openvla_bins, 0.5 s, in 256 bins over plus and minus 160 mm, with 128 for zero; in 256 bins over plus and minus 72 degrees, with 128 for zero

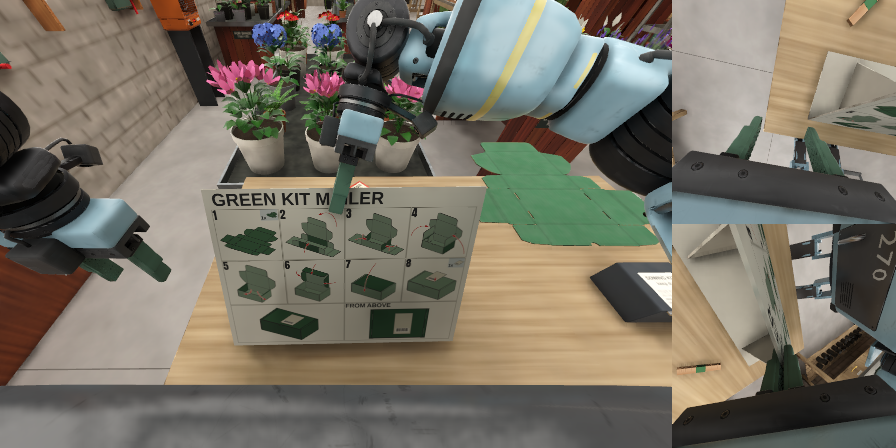R 1 -30 338, -25 91 33, 2 34 -94, 3. L -281 67 314, 0 64 77, 100 1 0, 60. Base. Head 0 50. Camera 517, 0 -64 -77

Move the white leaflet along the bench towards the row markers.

56 155 106 128 128 129 0 128 128 128 128 128 128 138 128 128 128 128 128
